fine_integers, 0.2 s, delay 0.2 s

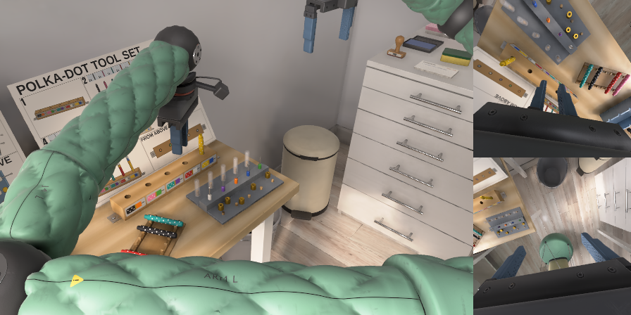R 636 -80 308, 0 0 -100, 0 -100 0, 110. L 727 259 134, 3 4 -100, -58 81 1, 23. Camera 108 635 620, 61 -53 -59, -65 -76 1
63599,-8005,30827,31392,2,-22,11000,72705,25925,13359,-9491,29480,389,2263

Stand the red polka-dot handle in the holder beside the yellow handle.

63607,-8029,30819,31403,3,-14,11000,70187,30821,12695,-10221,32354,-1151,2263
